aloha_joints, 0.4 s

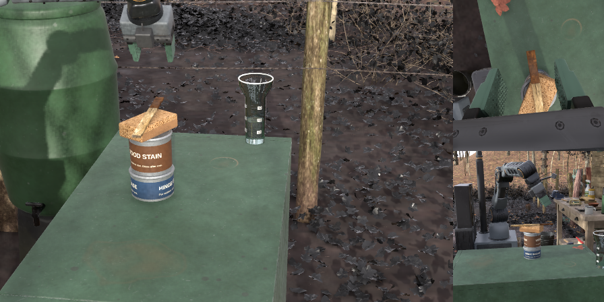R joints 71 23 68 -151 -80 -75, 311 -469 1186, 50 0 -86, 1 -100 0, 60. Torso joints 482. Camera -1025 -796 1561, 91 12 -40, 13 -99 0
[1.248, 0.408, 1.182, -2.636, -1.397, -1.312, 0.64, 0.482]

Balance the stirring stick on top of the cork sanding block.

done
